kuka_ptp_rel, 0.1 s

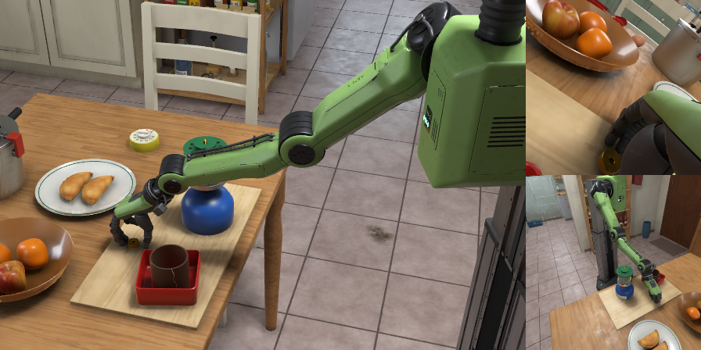R joints 39 12 34 -37 16, 662 -317 27, 0 0 -100, 94 -35 0, 37, tips 15 20 125, 24 73 125, 6 73 125, -10 40 66. Torso joints 788. Base. Camera 483 984 1086, -7 -82 -56, -100 8 1

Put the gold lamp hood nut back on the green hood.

PTP_REL {A1 0.04, A2 0.00, A3 -0.08, A4 0.04, A5 -0.01}
GRIP(28.4)
SET_thumb({thumb_x 0.0, thumb_y 3.1, thumb_z 0.0})
SET_index({index_x 0.0, index_y -5.0, index_z 0.0})
SET_middle({middle_x 0.0, middle_y -2.5, middle_z 0.0})
